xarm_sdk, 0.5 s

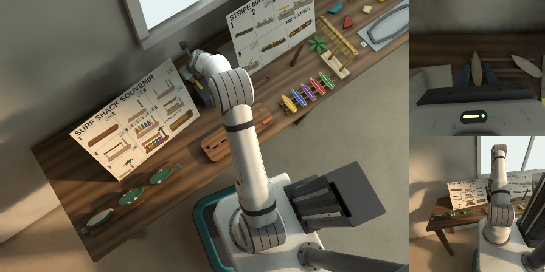R 39 -676 50, 13 -41 -90, -95 -30 0, 34. Base. Camera 207 -57 1184, -11 -28 -96, -93 38 -1
arm.set_servo_cartesian([38.7, -676.0, 49.7, -180.0, -25.3, -72.4])
arm.set_gripper_position(261)
base.move(0.0, 0.0, 0.0)

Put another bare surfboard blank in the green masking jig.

arm.set_servo_cartesian([40.4, -678.0, 33.5, -180.2, -24.3, -72.3])
arm.set_gripper_position(338)
base.move(0.1, 0.0, 0.0)
